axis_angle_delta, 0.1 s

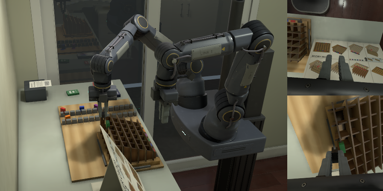R 533 15 196, 0 0 -100, -99 15 0, 12. L 389 332 345, 0 0 -100, 1 100 0, 14. Base. Camera 780 1313 987, -27 -84 -47, -96 29 4

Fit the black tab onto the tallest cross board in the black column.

right position: -0.9 6.0 0.0; rotation: 0.04 -0.10 0.99 4.0; gripper: 0.0
left position: 0.0 0.0 0.0
base: 0.0 0.0 0.0
